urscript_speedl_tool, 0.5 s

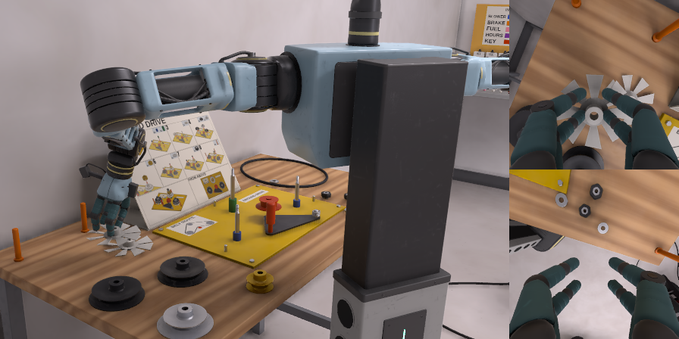R 448 442 1567, 0 100 0, 29 0 96, 39, tips 19 -28 131, 19 28 131, -19 28 131, -19 -28 131. L -336 514 1171, -26 96 4, 17 0 98, 20, tips 19 18 131, 19 -18 131, -19 -19 132, -19 20 132. Base. Camera 608, 1 30 95, 100 -2 0

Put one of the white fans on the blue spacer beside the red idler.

speedl(in_tool([0.000, 0.000, 0.000, 0.00, 0.00, 0.00]), a=5) # right
rq_move(165) # right
set_thumb([0.000, 0.000, 0.000]) # right
set_index([0.000, 0.000, 0.000]) # right
set_middle([0.000, 0.000, 0.000]) # right
set_ring([0.000, 0.000, 0.000]) # right
speedl(in_tool([-0.113, 0.152, -0.127, -0.11, -0.01, 0.39]), a=5) # left
rq_move(210) # left
set_thumb([0.000, 0.000, 0.000]) # left
set_index([0.000, 0.000, 0.000]) # left
set_middle([0.000, 0.002, 0.001]) # left
set_ring([0.000, -0.004, -0.002]) # left
set_base([0.000, 0.000, 0.000])
